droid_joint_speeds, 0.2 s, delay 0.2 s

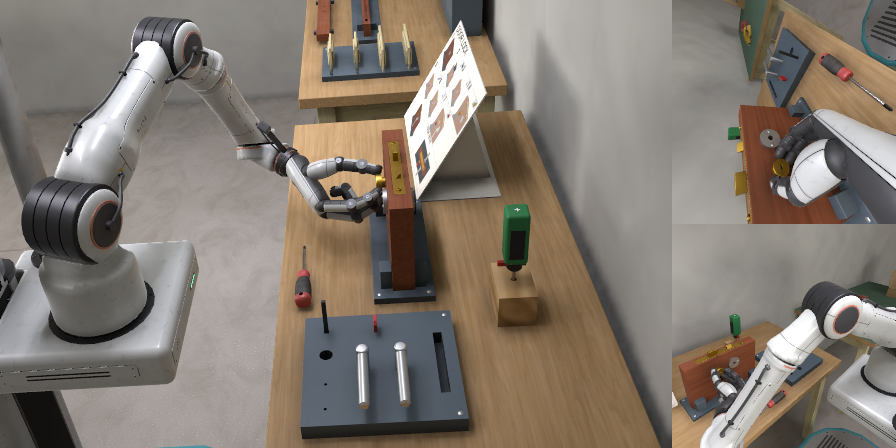R joints -69 61 87 -102 102 -116, 519 398 151, 98 -10 14, 1 -79 -61, 30, tips 21 40 177, 33 92 178, 8 92 178, -14 61 80, -31 59 72. Torso joints 567. Base. Camera 503 -978 1021, -4 82 -57, 100 0 -8

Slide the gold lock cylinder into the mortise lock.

[-0.06, -0.03, 0.09, 0.04, 0.01, 0.06, 0.73, 0.000, -0.007, -0.005, 0.000, -0.006, 0.000, 0.000, 0.000, 0.000, 0.000, 0.000, 0.000, 0.000, 0.000, 0.000, 0.000, 0.000, 0.000, 0.00]
